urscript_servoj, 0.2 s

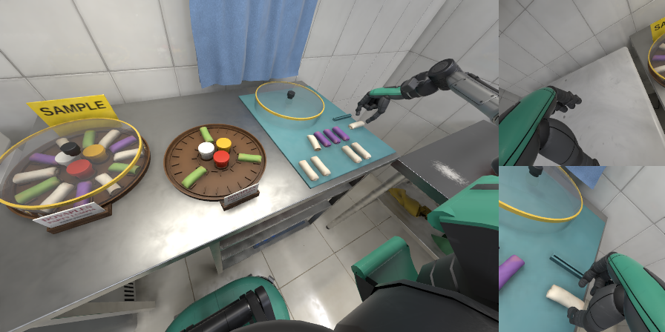R joints 95 88 -83 54 115 -59 -42, 474 -708 58, 0 1 -100, 100 0 0, 20, tips 15 22 124, 15 72 125, 6 44 74, -10 40 66, -22 39 60. L joints 120 109 -57 119 91 -102 27, 337 480 299, 0 0 -100, -94 -33 0, 96, tips 15 12 123, 21 -106 124, 4 -106 125, -13 -107 122, -28 -104 102. Torso joints 155. Base. Head -26 38. Camera 180 -38 388, 53 -34 -77, -43 -90 11
servoj([1.6653, 1.5432, -1.4481, 0.9345, 2.0062, -1.0322, -0.7316]) # right
rq_move(202) # right
set_thumb([0.015, 0.022, 0.124]) # right
set_index([0.015, 0.072, 0.125]) # right
set_middle([0.006, 0.044, 0.074]) # right
set_ring([-0.010, 0.040, 0.066]) # right
set_little([-0.022, 0.039, 0.060]) # right
servoj([2.1011, 1.8951, -0.9974, 2.0820, 1.5869, -1.7825, 0.4733]) # left
rq_move(0) # left
set_thumb([0.015, 0.012, 0.123]) # left
set_index([0.021, -0.106, 0.124]) # left
set_middle([0.004, -0.106, 0.125]) # left
set_ring([-0.013, -0.107, 0.122]) # left
set_little([-0.028, -0.104, 0.102]) # left
set_torso([0.155])
set_base([0.000, 0.000, 0.0000])
set_head([-0.4539, 0.6715])

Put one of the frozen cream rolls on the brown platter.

servoj([1.6595, 1.5410, -1.4506, 0.9328, 2.0120, -1.0253, -0.7345]) # right
set_index([0.015, 0.070, 0.125]) # right
set_middle([0.006, 0.044, 0.075]) # right
set_little([-0.021, 0.040, 0.060]) # right
set_base([0.000, 0.000, -0.0002])
